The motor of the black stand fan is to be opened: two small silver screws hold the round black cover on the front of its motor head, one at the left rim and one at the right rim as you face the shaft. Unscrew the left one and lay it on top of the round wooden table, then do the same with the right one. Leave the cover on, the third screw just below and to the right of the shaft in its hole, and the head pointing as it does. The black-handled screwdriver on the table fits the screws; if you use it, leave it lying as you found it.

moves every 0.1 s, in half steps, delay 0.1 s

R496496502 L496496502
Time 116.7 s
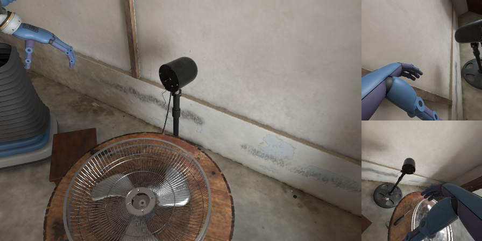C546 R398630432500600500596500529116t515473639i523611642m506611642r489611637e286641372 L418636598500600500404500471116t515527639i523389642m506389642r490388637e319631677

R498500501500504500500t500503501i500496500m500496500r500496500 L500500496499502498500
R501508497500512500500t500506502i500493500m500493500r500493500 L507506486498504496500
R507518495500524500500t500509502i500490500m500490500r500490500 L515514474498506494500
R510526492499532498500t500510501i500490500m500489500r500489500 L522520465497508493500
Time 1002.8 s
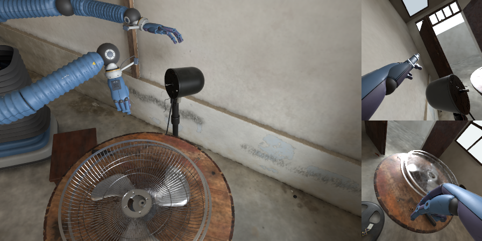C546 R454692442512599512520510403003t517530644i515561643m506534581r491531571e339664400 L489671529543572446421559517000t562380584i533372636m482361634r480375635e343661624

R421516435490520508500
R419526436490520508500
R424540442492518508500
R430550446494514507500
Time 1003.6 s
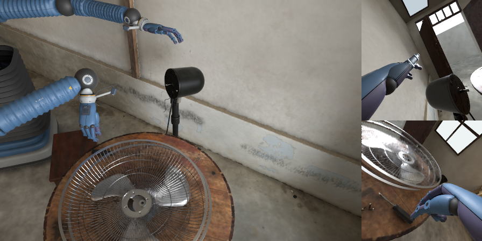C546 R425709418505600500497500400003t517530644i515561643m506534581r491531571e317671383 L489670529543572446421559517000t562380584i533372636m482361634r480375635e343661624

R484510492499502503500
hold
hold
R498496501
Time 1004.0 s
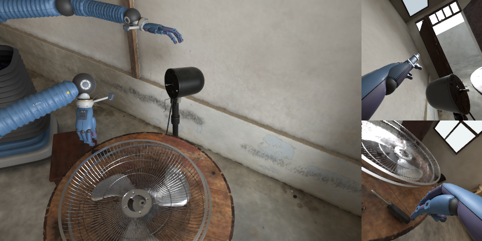C546 R422712417503600500496500400003t517530644i515561643m506534581r491531571e314672381 L489670529543572446421559517000t562380584i533372636m482361634r480375635e343661624

hold
Rt499496501i500502501m500500501
Rt499485502i501514503m500500510r500499506
Rt498466501i502525503m499513537r499504531
Rt499457497i505537500m498555556r498530557
Rt500463494i506530498m500567546r497571558
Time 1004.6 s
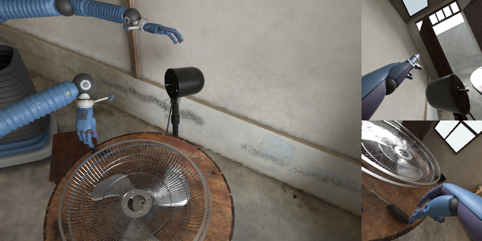C546 R422712416503600500496500400024t516516646i516575646m506534595r491530581e314672381 L489670529543572446421559517000t562380584i533372636m482361634r480375635e343661624

Rt500478495i503521497m501553522r499573534
Rt499486495i503512497m501525502r501549509
Rt499492497m501515500r501520499
hold
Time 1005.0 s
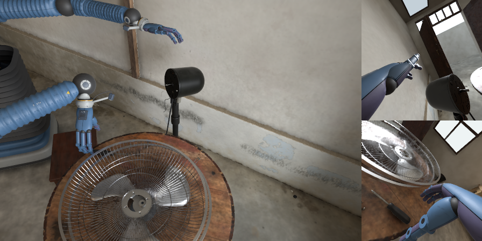C546 R422712416503600500496500400111t516478641i521607643m506601642r489605638e314672381 L489670529543572446421559517000t562380584i533372636m482361634r480375635e343661624

hold
hold
hold
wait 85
R498500501t500509502i500498500m500498500r500498500
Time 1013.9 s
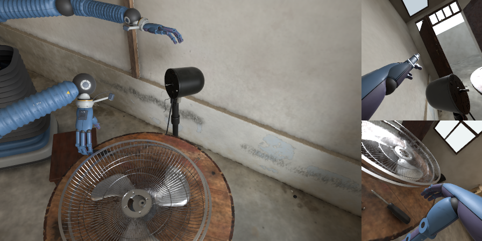C546 R422712416503600500496500400116t515473639i523611642m506611642r489612638e314672381 L489670529543572446421559517000t562380584i533372636m482361634r480375635e343661624

R499506498t500512502i500494500m500494500r500495500
R499514498t500513504i500491500m500491500r500492500
R499520498t500510502i500490500m500489500r500490500
R497522499t500512501i500490500m500489500r500489500
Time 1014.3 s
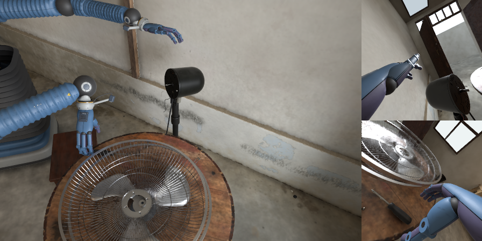C546 R422715416503600500496500400103t515486642i523603642m506604642r490605638e314672381 L489670529543572446421559517000t562380584i533372636m482361634r480375635e343661624

R497522499t500512500i500490500m500489500r500489500
R499520498t500505499i500489500m500489500r500489500e505498502
R499522498t500503500i500489500m500489500r500489500
R497520499t500502500i500489500m500489500r500489500
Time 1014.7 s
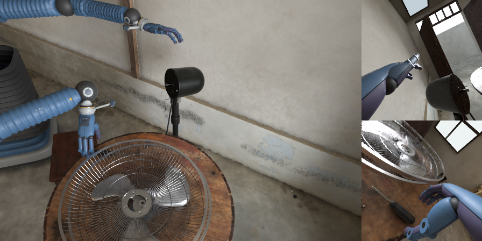C546 R423721415503600500496500400077t515497642i523590642m506589642r490591638e313672380 L489671529543572446421559517000t562380584i533372636m482361634r480375635e343661624

R498522501t500501498i500489500m500489500r500489500
R498520501t500505498i500489500m500490500r500489500
R498520501t500506500i500495500m500495500r500495500
R498520501t500509501i500496500m500497500r500496500
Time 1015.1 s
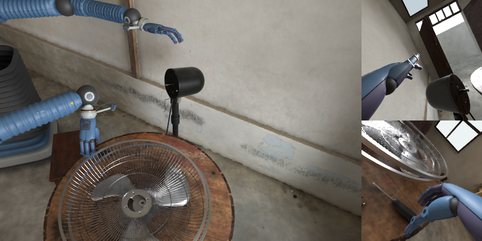C546 R423726415503600500496500400062t515498642i523576642m506576642r490577638e313673380 L489670529543572446421559517000t562380584i533372636m482361634r480375635e343661624

R498518501t500501500i500499500
R498512501t500506501i500494499m500496499
R498506501t500502500i500499500m500499500
Rt500504501i500499500
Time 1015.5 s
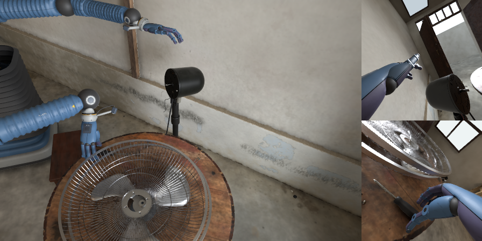C546 R423731415503600500496500400051t515506644i523572642m506573641r490575638e313674380 L489670529543572446421559517000t562380584i533372636m482361634r480375635e343661624

Rt500512502i500496499m500498500
Rt500501500i500502500m500501500
hold
Ri500504501
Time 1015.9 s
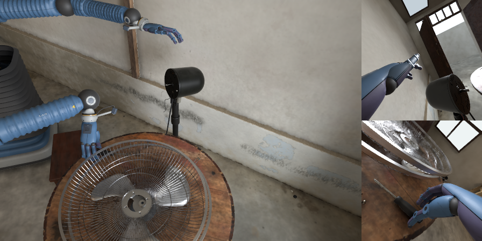C546 R423731415503600500496500400044t515513645i523571641m506573642r490575638e313674380 L489670529543572446421559517000t562380584i533372636m482361634r480375635e343661624

R499498503
R503500501
R507502501
R507502501
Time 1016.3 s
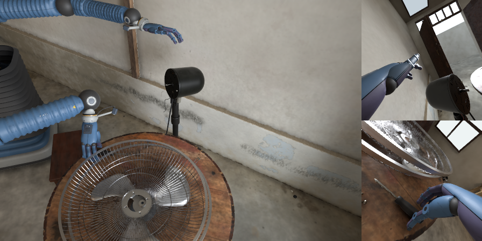C546 R423732415503600500496500400050t515509644i523574642m506574642r490575638e313674380 L489670529543572446421559517000t562380584i533372636m482361634r480375635e343661624

R505502502
R503500501
R500500500
hold
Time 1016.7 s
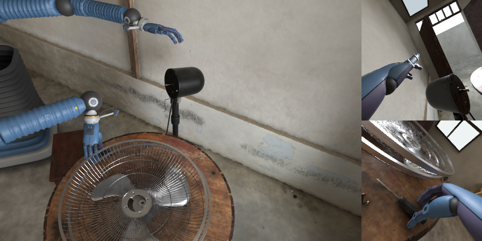C546 R425733415503600500496500400050t515509644i523574642m506574642r490575638e314674381 L489670529543572446421559517000t562380584i533372636m482361634r480375635e343661624

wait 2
Rt500503500i500497500m500498500r500497500
Rt500505500i500495500m500496500r500494500
Rt500505500
Rt500505500i500495500m500496500r500494500
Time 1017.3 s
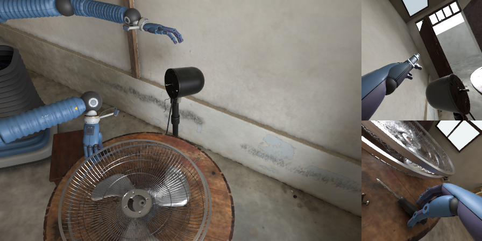C546 R425733415503600500496500400042t515513644i523570642m506571642r490571638e314674381 L489670529543572446421559517000t562380584i533372636m482361634r480375635e343661624

Rt499505500i500495500m500496500r500494500
Rt499505500i500495500m500496500r500494500
Rt500505500i500495500m500496501r500494500
Rt500505500i500495500m500496501r500494500
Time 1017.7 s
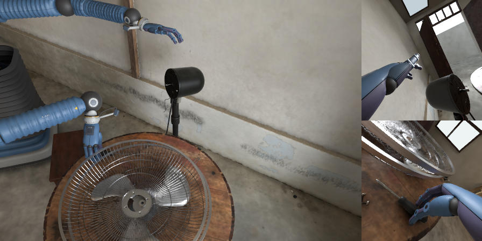C546 R425733415503600500496500400031t515519644i523564642m506566642r490563638e314674381 L489670529543572446421559517000t562380584i533372636m482361634r480375635e343661624

Rt500501500i500495500m500495500r500499500
Rt500499500i501500500m500494500
Ri500501500m500494500r500501499
Rt500503500i500497499m500500499r500498499
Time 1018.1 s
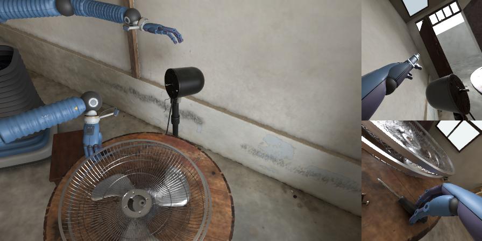C546 R425733415503600500496500400027t515519644i523562643m506561643r490562638e314674381 L489670529543572446421559517000t562380584i533372636m482361634r480375635e343661624

Rt500516500i499491497m500498498
Rt501528499i498485495m500495497r500497499
Rt502533498i497483494m500492497r500496499
Rt502531498
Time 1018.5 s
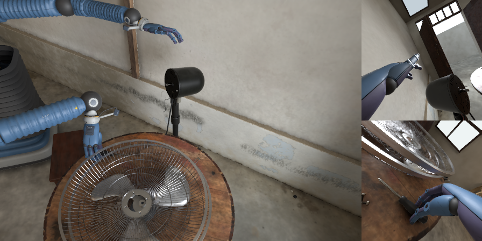C546 R425733415503600500496500400023t515523645i523561642m506561642r490561637e314674381 L489670529543572446421559517000t562380584i533372636m482361634r480375635e343661624

Rt502531497i498482493m499491496
hold
hold
hold
hold
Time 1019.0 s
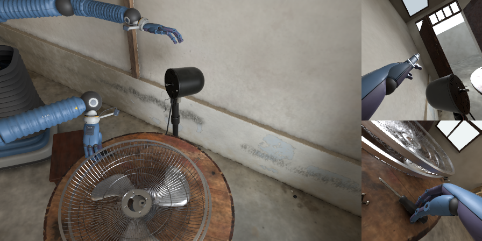C546 R425733415503600500496500400022t515523644i524560642m505561642r489560637e314674381 L489670529543572446421559517000t562380584i533372636m482361634r480375635e343661624

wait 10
R493480516
R488462535m500492497r500496499
R484444556
R483434568501498502500
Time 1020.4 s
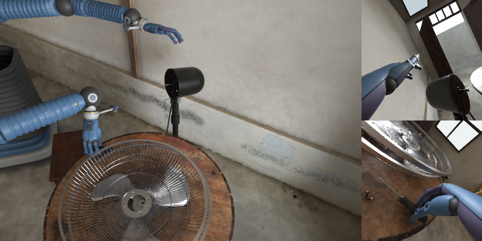C546 R423729420503600500496500400022t514523644i524560642m506561642r489560637e315674382 L489671529543572446421559517000t562380584i533372636m482361634r480375635e343661624

R491434551502496504500e526486515
R501440528502494504500e521478513
R505442513502492504500e518470512
R509440511502492504500e518462512
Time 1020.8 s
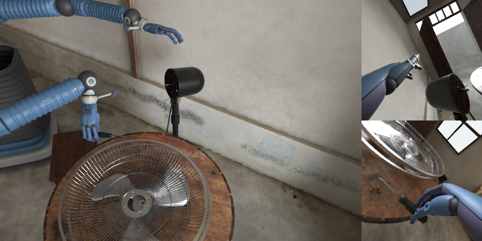C546 R422716429501600500499500400022t514523644i524560642m506561642r489560637e319671384 L489671529543572446421559517000t562380584i533372636m482361634r480375635e343662624

R507438512502494504500e518456512 L494496500
R508434514502492504500e517452515 Le502512480
R510430513502492504500e516450517
R517422515500488506500e523448523
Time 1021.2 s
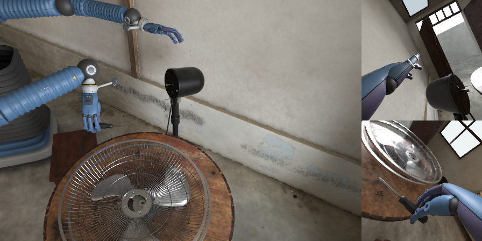C546 R425704432498600502505502400022t514523644i524560642m506561642r489560637e321661386 L490670529543572446421559517000t562380584i533372636m482361634r480375635e343661623

R525412520502482510500e530444531
R537420522503476512500e537450537 L493494503
R549444519503470514500e540460540
R554460517502468514500t503531498i497482493r500495498 L494496502
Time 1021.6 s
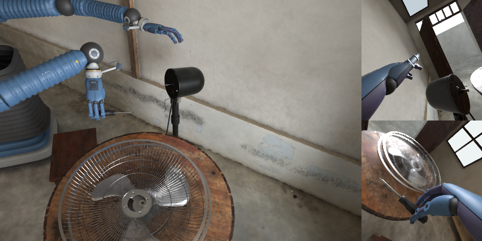C546 R431688435490599503519505402022t514523644i524560642m506561642r489560637e326650391 L489670529543572446421559517000t562380584i533372636m482361634r480375635e343661624

R556462516502466514500
R557464518501466513500
R557464518499466513500
R555462518498464512500 L494494500
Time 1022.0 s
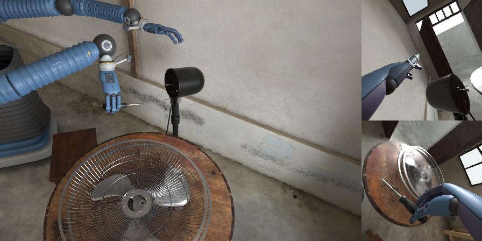C546 R443682438478598500542510410022t515523645i523560642m506560642r489560637e334644400 L489671529543572446421559517000t562380584i533372636m482361634r480375635e343661624

R556460520498464512500e544474555
R556462520498464510500e546472559
R556462520496464510500
R556462520495464509500
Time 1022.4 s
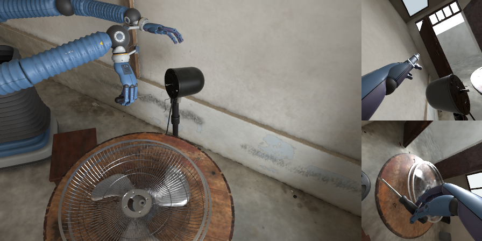C546 R455674442470595492563514424022t515523645i523560642m506560642r489560637e343637410 L489670529543572446421559517000t562380584i533372636m482361634r480375635e343661624

R558460519495466509500
R555464518492466508500
R553470517490464508500e540488566 L493496503
R551476514490464506500e536492561
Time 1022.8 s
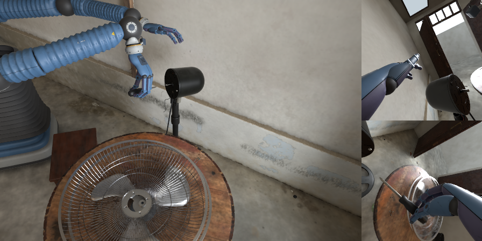C546 R468667445466592480579516441022t515523645i523560642m506560642r489560637e351633423 L490670529543572446421559517000t562380584i533372636m482361634r480375635e343661624

R548480511489464505500e533498554
R546486507486466503500e532502552 L494494500
R546486507484466504500
R544486508484466504500
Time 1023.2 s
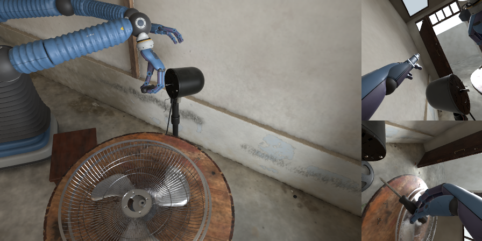C546 R479664445469588463591516462022t515523645i523560642m506560642r489560637e356630433 L489670529543572446421559517000t562380584i533372636m482361634r480375635e343661624

R544486508484466504500
R544486508484466502500
R544486508481468501500
R542488508479468502500
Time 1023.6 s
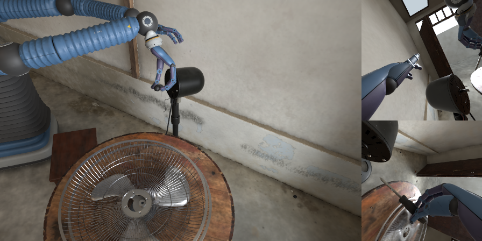C546 R490662446477581446597517484022t515523645i523560642m506560642r489560637e361631441 L490670529543572446421559517000t562380584i533372636m482361634r480375635e343661624

R542488508479468502500
R544490508478468500500
R545490510476470499500e522512549
R548502521482478499500t502530497i497482493m500493498r501497499
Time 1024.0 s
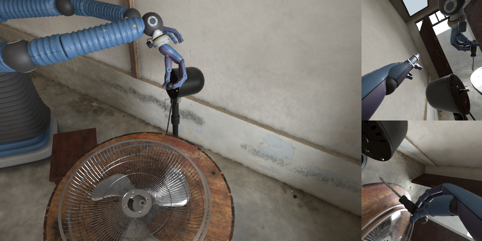C546 R501660446490571430598518504022t515523645i523560642m506560642r489560637e364632448 L490671529543572446421559517000t562380584i533372636m482361634r480375635e343661624

R552514541491488499500
R546524544496494500500
R532520536497498499500
R514506518 L492494501
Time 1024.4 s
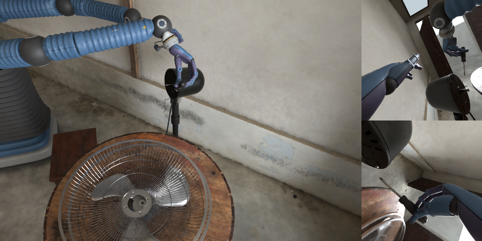C546 R512664453496566425598519511022t515523645i523560642m506560642r490560637e370636464 L490671529543572446421559517000t562380584i533372636m482361634r480375635e343661624

hold
L492492501
L494496500
R494498502
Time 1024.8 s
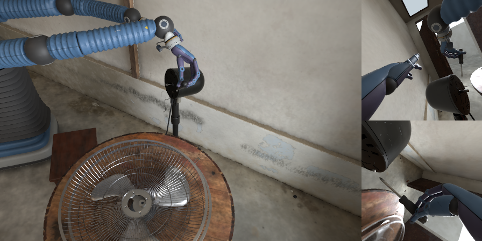C546 R513665454496566425598518511022t515523645i523560642m506560642r490560637e372638469 L489670528543572446421559517000t562380584i533372636m482361634r480375635e343661624

hold
R494494500 L492494501
R494494502 L492492501
R497498508498498501500
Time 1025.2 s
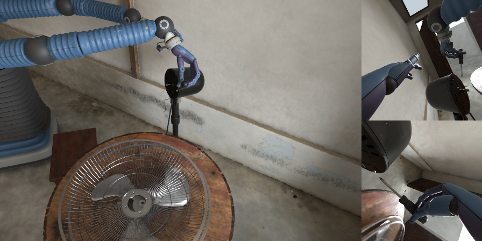C546 R513665455496566425598518511022t515523645i523560642m506560642r490560637e372638469 L489671529543572446421559517000t562380584i533372636m482361634r480375635e343661624

R500504511499498503500
R501506513500498504500
R501504513499496503500
R501500513499496503500
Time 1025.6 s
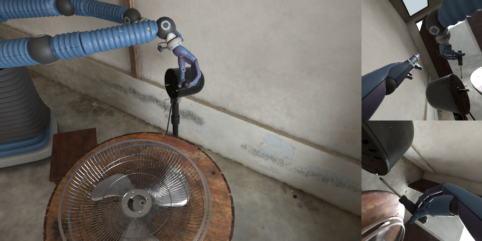C546 R515667456496566425597520512022t515523645i523560642m506560642r490560637e373640473 L490671529543572446421559517000t562380584i533372636m482361634r480375635e343661624

R498500512499498503500
R496500510
hold
hold
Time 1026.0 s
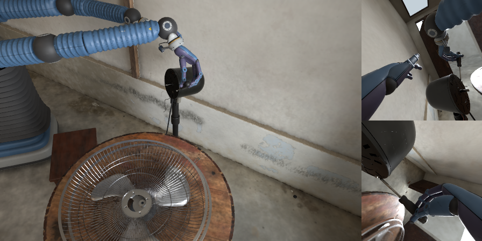C546 R516668458496565424597522513022t515523645i523560642m506560642r490560637e375641478 L490671529543572446421559517000t562380584i533372636m482361634r480375635e343661624

R489494500 L494494500
hold
hold
hold
